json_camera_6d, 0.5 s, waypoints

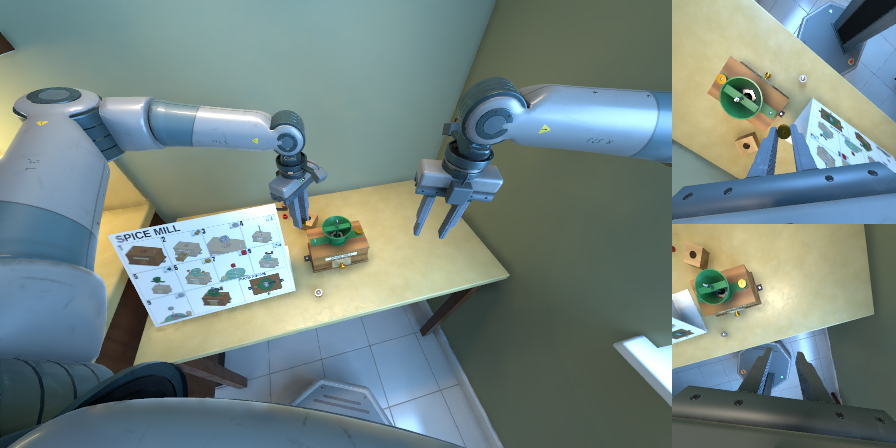R 212 14 506, 0 66 75, 98 13 -11, 44. L -101 -12 649, -1 67 75, -51 64 -58, 23. Base. Camera 711, 0 -66 -75
{"right": {"position": [0.212, 0.014, 0.506], "rotation": [0.173, -0.743, 0.646, 0.985, 0.130, -0.114], "gripper": 0.044}, "left": {"position": [-0.101, -0.012, 0.649], "rotation": [0.862, 0.382, -0.334, -0.508, 0.640, -0.577], "gripper": 0.023}, "base": [0.000, 0.000, 0.000]}

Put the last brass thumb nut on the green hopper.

{"right": {"position": [0.212, 0.014, 0.506], "rotation": [0.173, -0.743, 0.646, 0.985, 0.131, -0.113], "gripper": 0.044}, "left": {"position": [-0.067, 0.015, 0.714], "rotation": [0.984, 0.136, -0.118, -0.180, 0.738, -0.651], "gripper": 0.014}, "base": [0.000, 0.000, 0.000]}
